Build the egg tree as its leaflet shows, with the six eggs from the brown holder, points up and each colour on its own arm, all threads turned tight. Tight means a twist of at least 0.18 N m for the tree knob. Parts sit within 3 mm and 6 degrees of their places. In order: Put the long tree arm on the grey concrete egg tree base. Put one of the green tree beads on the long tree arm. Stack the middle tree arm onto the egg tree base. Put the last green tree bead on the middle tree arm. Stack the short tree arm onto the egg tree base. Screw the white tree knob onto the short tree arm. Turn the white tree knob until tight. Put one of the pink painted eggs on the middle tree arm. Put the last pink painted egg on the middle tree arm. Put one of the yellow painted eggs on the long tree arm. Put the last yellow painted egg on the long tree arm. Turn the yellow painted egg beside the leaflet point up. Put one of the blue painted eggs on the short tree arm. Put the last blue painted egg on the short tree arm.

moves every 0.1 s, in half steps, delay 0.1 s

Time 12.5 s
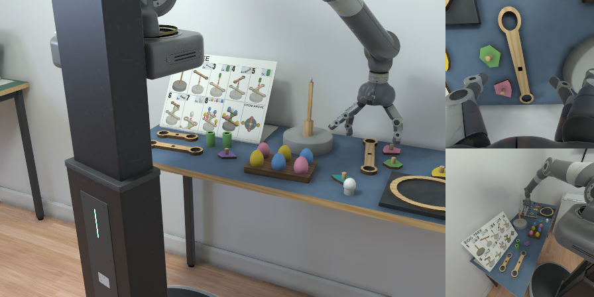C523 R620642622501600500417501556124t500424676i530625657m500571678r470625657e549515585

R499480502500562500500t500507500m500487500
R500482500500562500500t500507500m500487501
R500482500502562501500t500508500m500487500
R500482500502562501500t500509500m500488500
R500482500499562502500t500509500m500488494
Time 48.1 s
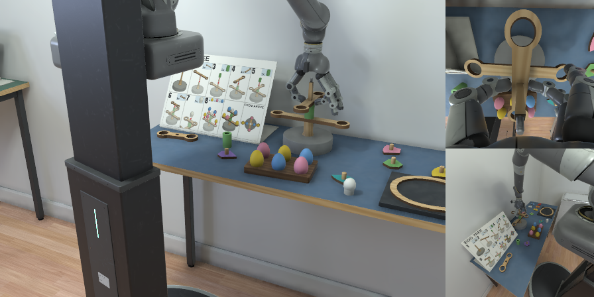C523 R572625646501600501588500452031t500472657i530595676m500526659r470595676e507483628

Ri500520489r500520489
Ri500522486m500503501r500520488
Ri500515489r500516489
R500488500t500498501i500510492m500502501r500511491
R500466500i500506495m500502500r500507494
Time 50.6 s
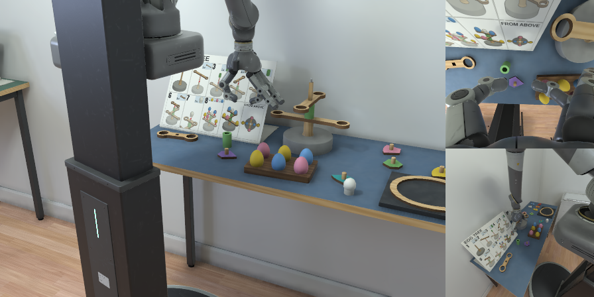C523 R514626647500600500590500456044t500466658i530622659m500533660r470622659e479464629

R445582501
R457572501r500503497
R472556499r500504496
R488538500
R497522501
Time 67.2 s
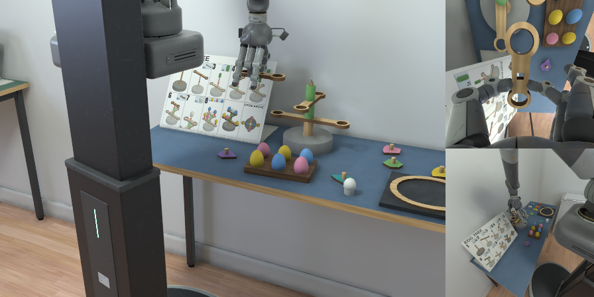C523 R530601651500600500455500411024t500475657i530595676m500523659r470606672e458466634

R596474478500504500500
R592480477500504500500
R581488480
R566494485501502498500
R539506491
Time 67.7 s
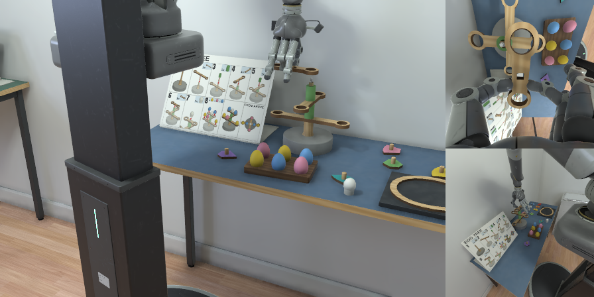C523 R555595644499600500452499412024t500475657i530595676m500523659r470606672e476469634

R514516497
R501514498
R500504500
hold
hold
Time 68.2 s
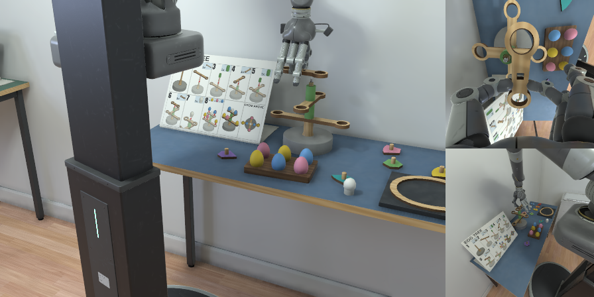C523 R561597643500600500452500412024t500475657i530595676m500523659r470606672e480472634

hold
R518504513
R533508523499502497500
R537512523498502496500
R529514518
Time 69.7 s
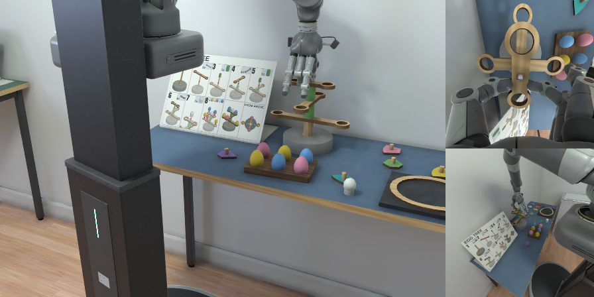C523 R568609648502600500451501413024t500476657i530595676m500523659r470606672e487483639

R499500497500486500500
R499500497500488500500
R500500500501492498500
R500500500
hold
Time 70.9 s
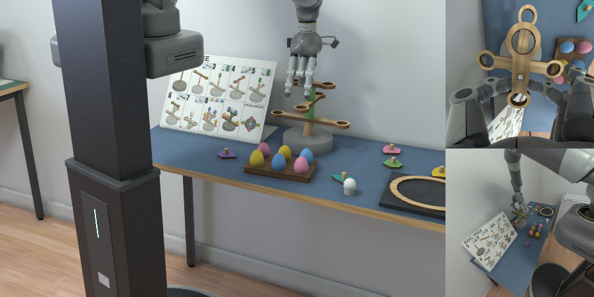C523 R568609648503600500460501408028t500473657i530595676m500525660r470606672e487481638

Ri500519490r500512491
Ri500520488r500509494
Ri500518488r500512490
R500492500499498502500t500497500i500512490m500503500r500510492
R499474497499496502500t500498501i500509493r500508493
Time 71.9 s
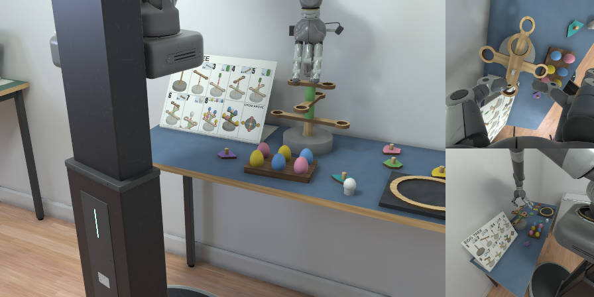C523 R570597640503600501483501401045t500465658i530624657m500533660r470624658e488470630

R519510420499442502500r500503497
R517518423499442502500i500500499r500503497
R517522428500442500500
R518524433500440500500i500501499
R516526437499440502500
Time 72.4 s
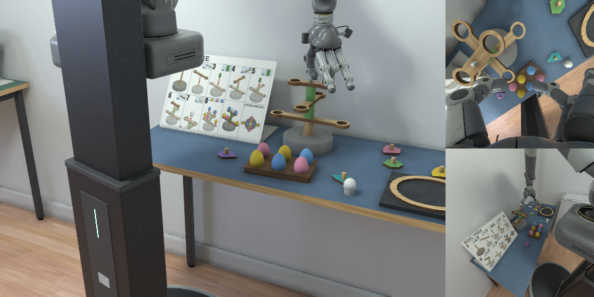C523 R575599619502600501538501408045t500465658i530623658m500533660r470623659e502462616

R514528440499442502500
R514530443500442500500
R514532443500442500500
R514534443500442500500
R513538445498440499500
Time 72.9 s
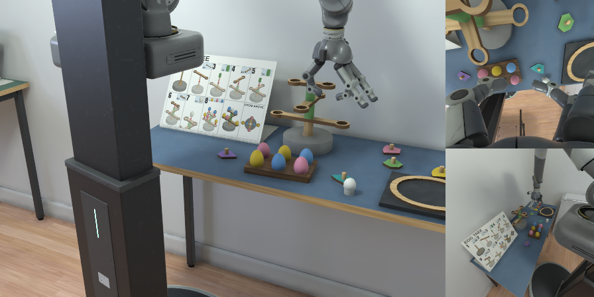C523 R579607602500600502582501443045t500465658i530625657m500533660r470622659e515462603

R512540446498440499500
R512540446500442500500e542520455
R512542446500442500500e543522454
R512546446500442500500
R514548447500442500500
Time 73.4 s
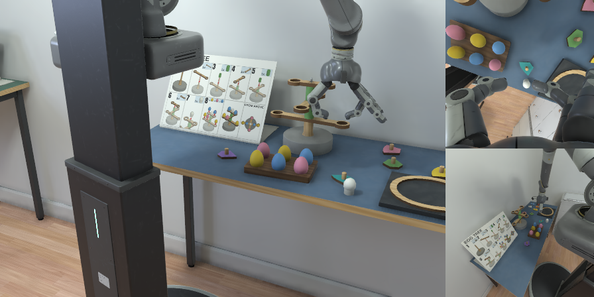C523 R582618587500600501600500497045t500465658i530625657m500533660r470622659e528467590

R513552445500442500500
R513554442499440497500
R515558439499442497500
R514564436500444500500
R515564441500452500500
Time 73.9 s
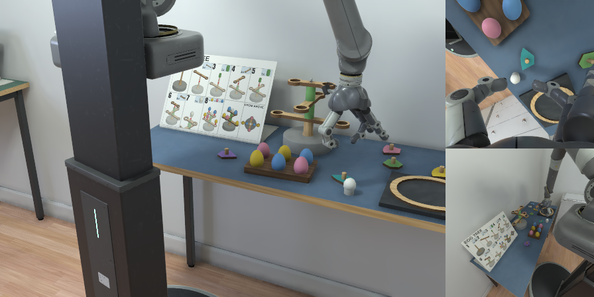C523 R586633571500600500586500552045t500465658i530625657m500533660r470622659e540477574

R512558451501462498500
R507546467501476498500
R502534485500490500500
R499522497
R499510502499500497500
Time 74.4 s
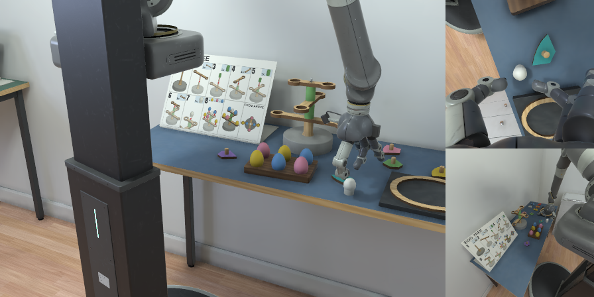C523 R589648560499600500566500575045t500465658i530625657m500533660r470622659e548489561

hold
R500498500500500500500
hold
R500500500
hold
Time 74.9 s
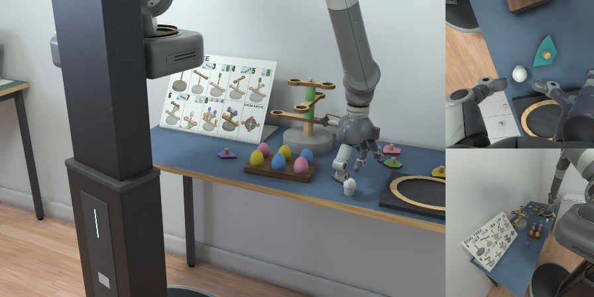C523 R589649560500600500565500576045t500465658i530625657m500533660r470622659e548490562

hold
hold
R500520500
R500540500
R500550500
R502544501
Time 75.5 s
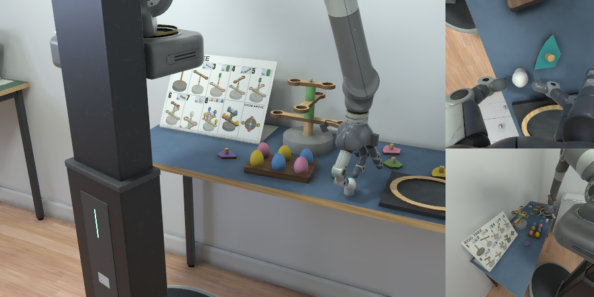C523 R589655560500600500566500576045t500465658i530625657m500533660r470622659e549494561

R500526500
hold
hold
hold
Rt500506500m500492500r500502498
Rt500510500m500489500
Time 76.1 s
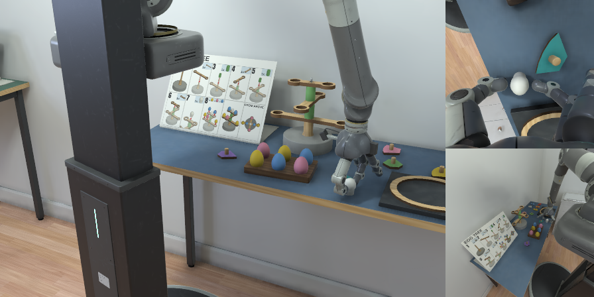C523 R589659560500600500566500576045t500465658i530625657m500533660r470622659e551499561

Rt500506500
Rt500504500m500495500r500503497
Rt500499499i500499501m500499499r500503497
Rt500501498i500495504m500496497r500501499
Rt500503497i500493506m500492496r500497503
Rt500504498i500493506r500493505
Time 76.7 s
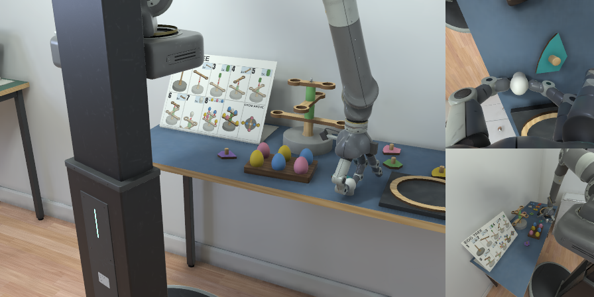C523 R589659560500600500566500576031t500470658i530624658m500525660r470621661e551499561

Rt500505498i500492506m500492497r500492506
R500498500t500506499i500492506m500492498r500492506
R500486500i500492506r500492505
R500470500i500492505r500493505
R497448508500494500500t500505498i500492505
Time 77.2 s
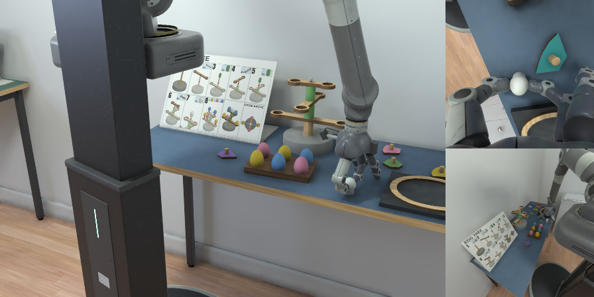C523 R589658560500600500566500576029t500472658i530612667m500524660r470610669e551498561

R496426521500480500500i500492505m500491496r500496502
R493414538500466500500i500492504r500501499
R489416552500454500500
R488424561499446502500i500496502r500498501
R488432561499442502500i500495502
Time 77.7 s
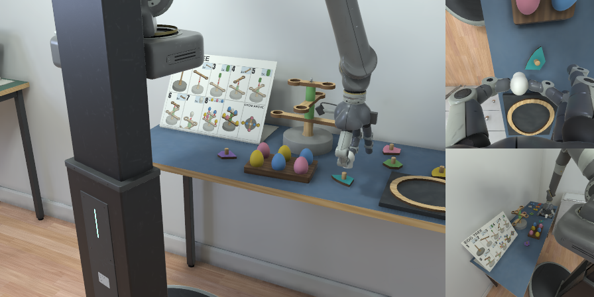C523 R587639568501600500545499589029t500472658i530599674m500524660r470606671e544481564

R489438559499440502500
R488442556500440500500r500497502
R487444558500442500500
R489444559499442502500
R488446561501442503500
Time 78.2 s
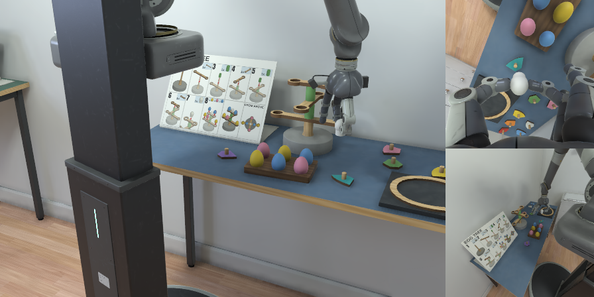C523 R584621584501600500490500600029t500472658i530595676m500524660r470602674e535468568

R489446564502442501500r500501499e475470510
R485446569500442500500e473472516
R483444579499444502500
R483448584499452502500r500498501
R484450587500464500500
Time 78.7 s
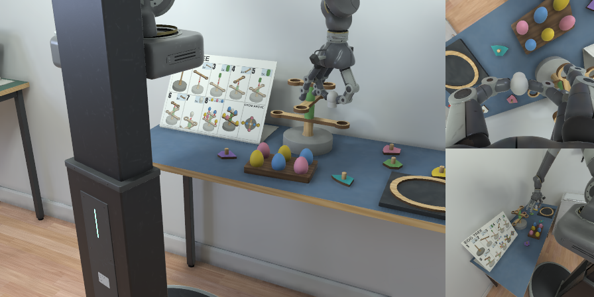C523 R580606603500600500438500579029t500472658i530595676m500524660r470602673e528459571

R482456593500476500500
R480462596
R480470596
R481474594
R483480588
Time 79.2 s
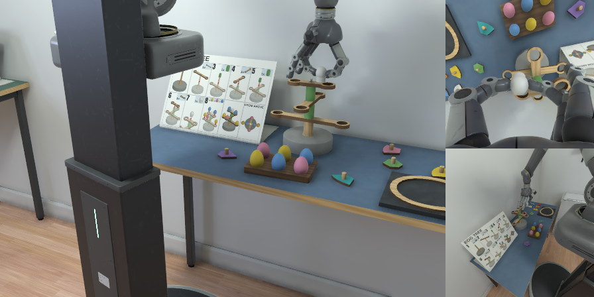C523 R576595628500600499424501565029t500472658i530595676m500524660r470600675e523457581

R486488576
R490500553
R494514525
R497518505
hold
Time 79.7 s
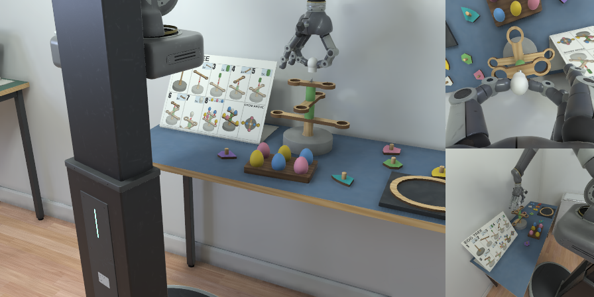C523 R572593645500600499425501566029t500472658i530595676m500524660r470600675e522460590

hold
hold
hold
hold
R501508503502500501500
R501516503503500502500
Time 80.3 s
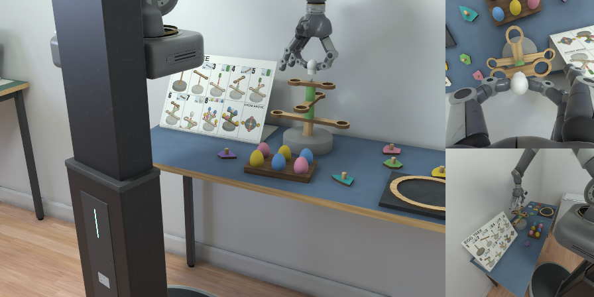C523 R572595645500600500425500566029t500472658i530595676m500524660r470600675e522461590

R502518501
R502516501
R500514500
R500514500
R500512500
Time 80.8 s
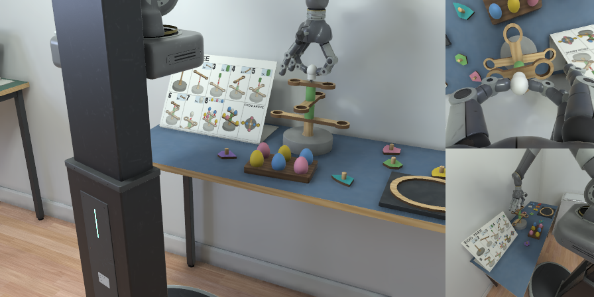C523 R572599646499600501425499566029t500472658i530595676m500524660r470600675e525463590

R500508500
hold
hold
R500502500500526500500t500507498i500501500m500487494r500499500
R500502500500558500500m500486494
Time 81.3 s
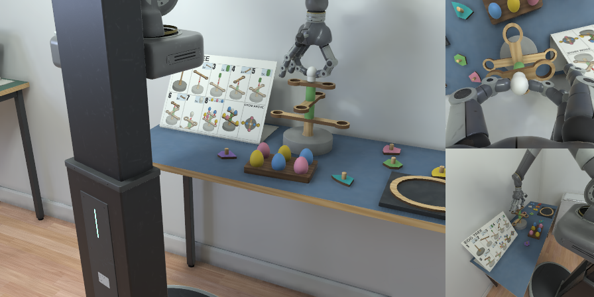C523 R572601646499600501426499568029t500472657i530595676m500524660r470600675e525464591

R500502500500582500500t500508498i500499500r500499500
R500502500500598500500i500499500m500486494r500497501
R500502500500604500500
R500502500500606500500
R500500500500606500500r500498501
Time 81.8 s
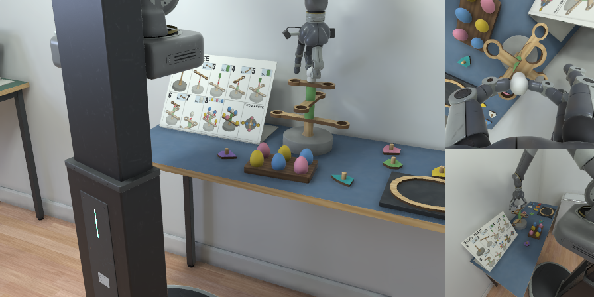C523 R572601646501600501503499600028t500472657i530594676m500523659r470596676e520463597

R500502500500606500500
R500502500500606500500
R500502500500606500500
R500502500500606500500
R500502500500606500500
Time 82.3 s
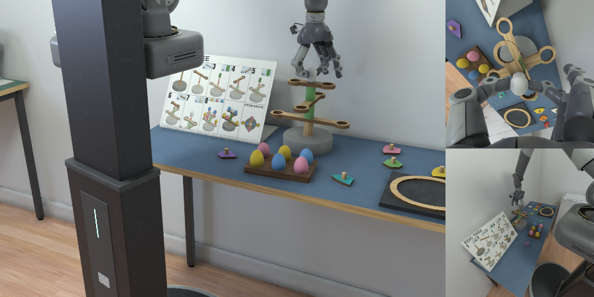C523 R573601646501600500587499549028t500472658i530594676m500523659r470595676e513463607

R500502500498606499500
R500502500498606499500
R500502500500606500500
R500502500501606498500
R500502500498606499500
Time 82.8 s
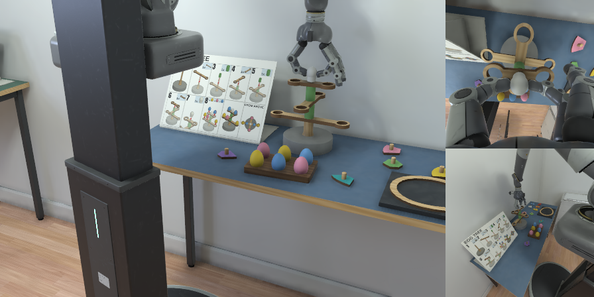C523 R572601645500600499587499451028t500472658i530594676m500523659r470595676e505465616

R500502500500604500500
R502502501500604500500
R502502501498606499500
R502502501498606499500
R502502501500606500500
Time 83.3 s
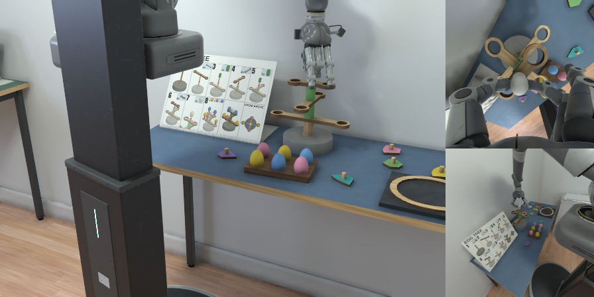C523 R572601645499600499505499400028t500472658i530595676m500524660r470595676e498471626

R502502501500606500500
R502502501500606500500
R502502501500606500500
R502502501500606500500
R502502501499606502500
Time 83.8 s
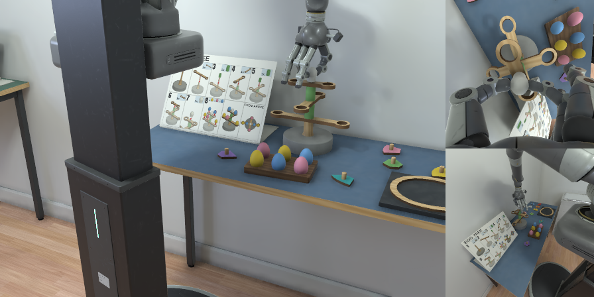C523 R572601646499600501417499444028t500473658i530595676m500524660r470595676e490479635

R503502499499602502500
R503502499500586500500
R500502500500568500500e477544526
R500502500499538502500
hold
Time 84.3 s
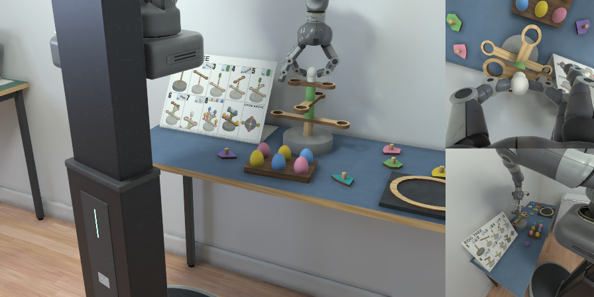C523 R572601646499600501402499521028t500473658i530595676m500524660r470595676e484490643

R501502498500500500500
hold
hold
Rt500505498m500488495
Rt500502499m500496498
Rt500499500m500501500
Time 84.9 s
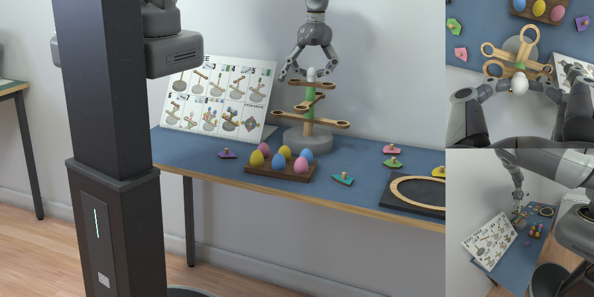C523 R572601646499600501403499522028t500472658i530595676m500524660r470595676e483491643

R500502500500496500500t500498500m500502500
R500500500500474500500t500497500m500503500
R501500498500446500500t500496501m500503500
R501498498500420500500t500496500m500503500
R501498498500404500500t500498500i500511494r500511494
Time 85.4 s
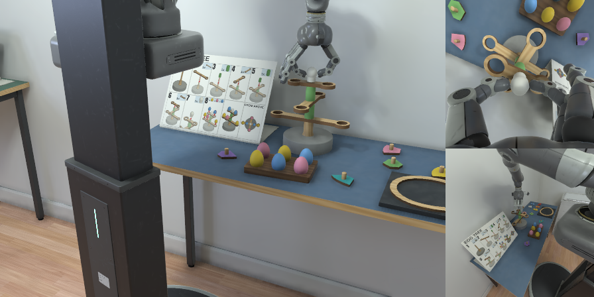C523 R572601646499600501400499494036t500469658i530594676m500528660r470595676e484488642

R500498500500396500500i500520489r500517491
R500498500500394500500i500520488m500501500r500517490
R501498498500396500500i500515490r500516489
R501500498500396500500i500512491r500514489
R500500500500396500500r500511492
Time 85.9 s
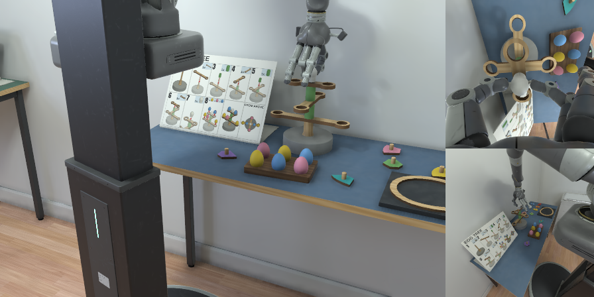C523 R572601645499600500451499413039t500467658i530617663m500530660r470615664e491478634

R500500500498396499500i500506495
R500500500500396500500r500503498
R500500500500396500500
R503498499500396500500
R500498500500398500500
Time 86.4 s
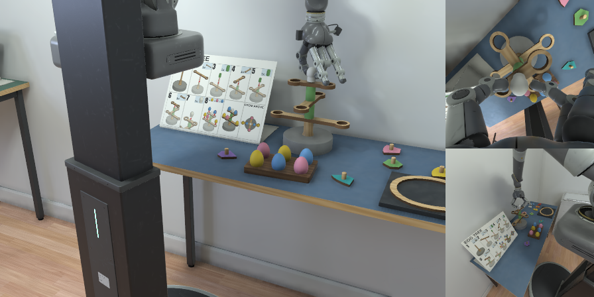C523 R573601646500600499548499412039t500467658i530624657m500530660r470624657e498470625

R500500500500398500500
R500500500499396502500r500501499
R500500500499396502500
R500500500500396500500
R500500500500396500500
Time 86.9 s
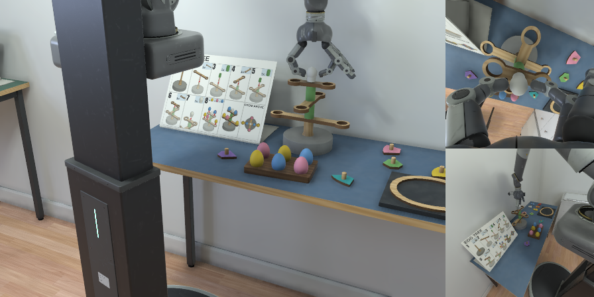C523 R573601646501600499600499493039t500467658i530624657m500530660r470623658e506465616

R500498500502396501500r500502498
R500500500502396501500
R500500500500396500500
R500500500500396500500
R500500500499398502500
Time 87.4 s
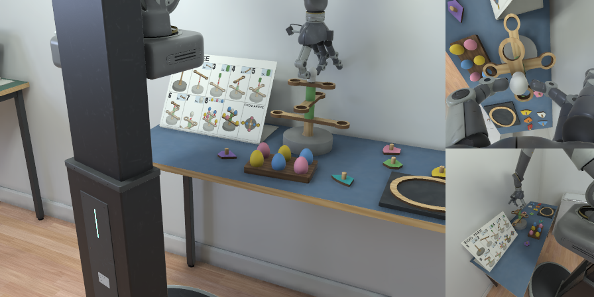C523 R573601646501600501558498581039t500467658i530624657m500530660r470623659e513462606

R498500499499398502500
R500500500500396500500
R500500500500396500500
R498500499500396500500
R498500499500396500500
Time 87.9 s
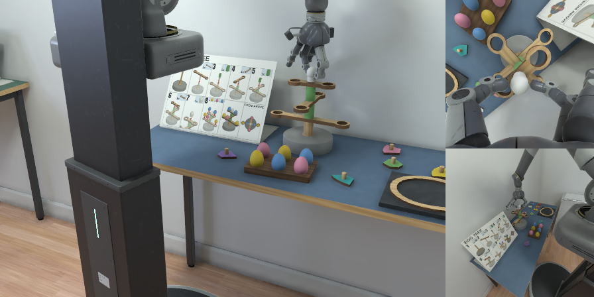C523 R573601646500600501463499593039t500467658i530624657m500530660r470623659e521463596

R498500499500396500500
R500500500500396500500e520510475
R500500500500398500500
R500500500499414502500
R500500500499434502500
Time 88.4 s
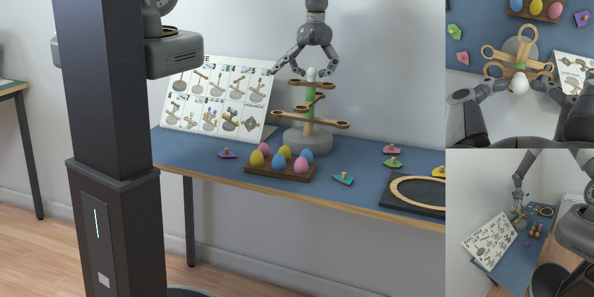C523 R572601646499600501402499521039t500467658i530624657m500530660r470623659e527465589

R500500500502464501500
hold
R500500500500500500500
hold
Rt500505500m500496500r500502498
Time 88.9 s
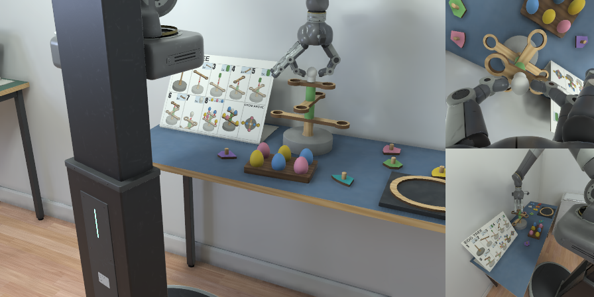C523 R573601646499600501400499498039t500467658i530624657m500530660r470623659e529466586

R498500499t500506500m500495500
Rm500495500
Rm500495500
Rt500499499m500497498
Rt500502498i500495505m500492496r500499500
R500500500500504500500t500506497i500493506m500488494r500496504
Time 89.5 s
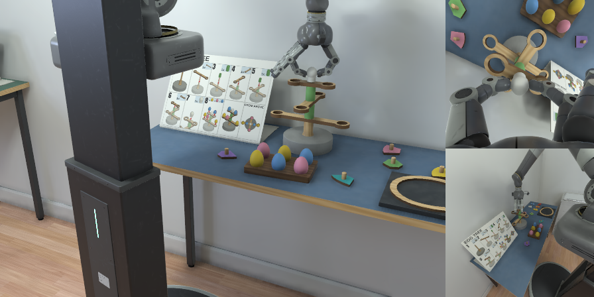C523 R572601645499600500400499498031t500471658i530624657m500526660r470622660e529466586

R500500500500526500500t500507496i500493506m500487494r500493506
R500498500500554500500t500508497i500490508m500487495r500493505
R500498500500580500500i500493505m500487495r500493505
R500498500500596500500i500495503r500493505
R501498498500602500500t500508497r500493505
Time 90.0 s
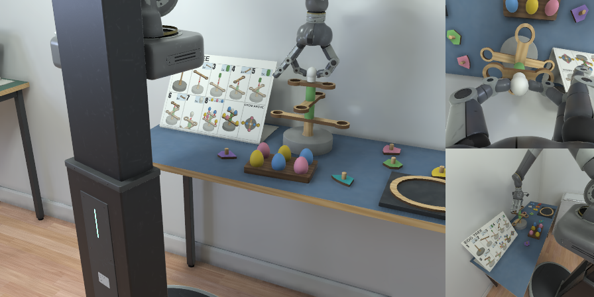C523 R572601646499600501410499544028t500472657i530609669m500524660r470611668e527465589

R501498498500606500500i500501499
R501500498500606500500r500498501
R501500498500604500500
R501498498498604499500
R501498498498604499500
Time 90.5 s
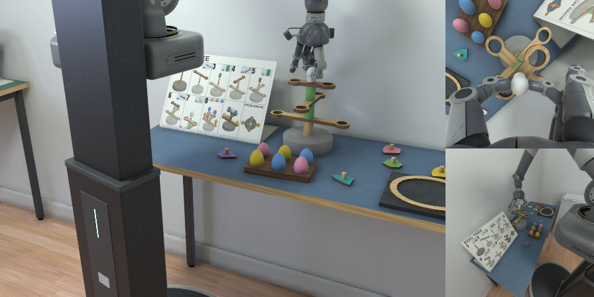C523 R572601646500600502489498599028t500473657i530603673m500524660r470603674e520463597

R501500498500604500500
R501500498500604500500
R501500498500604500500
R501500498500606500500
R501500498500606500500e468506539
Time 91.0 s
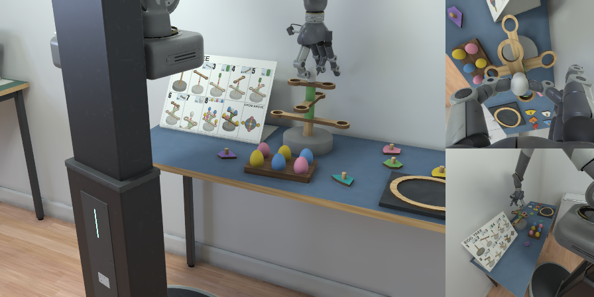C523 R572601646501600500578499562028t500473657i530603673m500524660r470602674e513463606

R501500498500604500500
R501500498500604500500
R501500498500604500500
R501500498500604500500
R501500498500604500500
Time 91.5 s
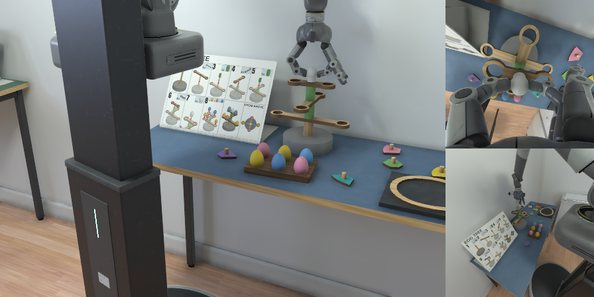C523 R572601646501600499594499467028t500473658i530603673m500524660r470602674e505465616

R500498500500604500500
R500500500500604500500
R500500500500604500500
R500498500500604500500
R500500500500604500500
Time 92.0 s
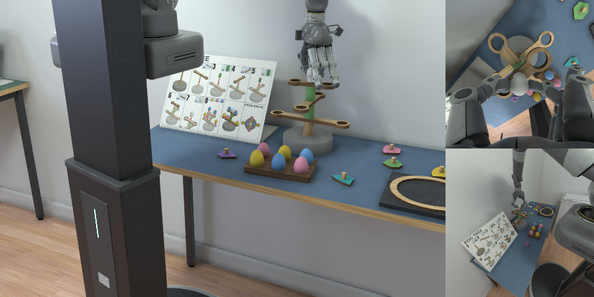C523 R572601645499600499522499403028t500473658i530603673m500524660r470602674e498471626

R500500500500604500500
R500500500498604499500
R500500500498604499500
R500500500500604500500
R501500498500604500500
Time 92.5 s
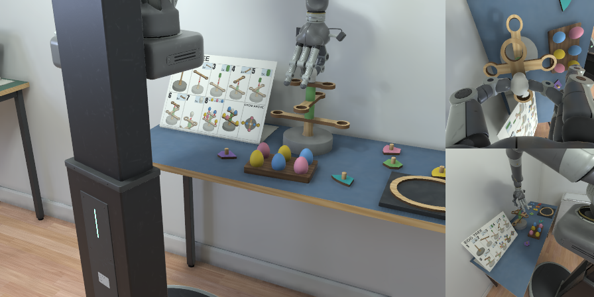C523 R572601645499600499430499429028t500473658i530603673m500524660r470602674e490479635

R501500498500604500500
R500498500500602500500
R500498500500588500500
R501500498500566500500
R501500498500536500500
